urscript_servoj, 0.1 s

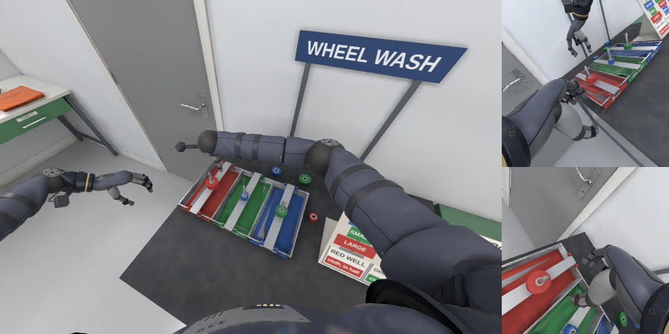R joints 72 4 -87 73 35 -81 78, 617 43 185, 0 -7 -100, 99 -11 1, 68, tips 15 5 124, 24 88 126, 6 88 125, -10 40 66, -22 39 60. L joints 42 64 -55 75 130 -64 -70, 504 343 166, -10 -34 -93, -50 83 -25, 60, tips 15 -9 124, 21 -84 125, 4 -84 125, -13 -84 122, -27 -86 109. Torso joints 848. Base. Head -8 50. Camera 127 -10 715, 64 -9 -77, -14 -99 0
servoj([1.2545, 0.0723, -1.5218, 1.2769, 0.6083, -1.4198, 1.3679]) # right
rq_move(75) # right
set_thumb([0.015, 0.005, 0.124]) # right
set_index([0.024, 0.088, 0.126]) # right
set_middle([0.006, 0.088, 0.125]) # right
set_ring([-0.010, 0.040, 0.066]) # right
set_little([-0.022, 0.039, 0.060]) # right
servoj([0.7326, 1.1229, -0.9572, 1.3049, 2.2645, -1.1175, -1.2169]) # left
rq_move(95) # left
set_thumb([0.015, -0.009, 0.124]) # left
set_index([0.021, -0.084, 0.125]) # left
set_middle([0.004, -0.084, 0.125]) # left
set_ring([-0.013, -0.084, 0.122]) # left
set_little([-0.027, -0.086, 0.109]) # left
set_torso([0.848])
set_base([0.000, 0.000, 0.0000])
set_head([-0.1382, 0.8726])

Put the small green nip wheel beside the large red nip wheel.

servoj([1.2486, 0.0871, -1.5193, 1.2771, 0.6034, -1.4187, 1.3728]) # right
set_thumb([0.015, 0.006, 0.124]) # right
set_ring([-0.010, 0.040, 0.065]) # right
rq_move(97) # left
set_base([0.000, 0.000, -0.0002])
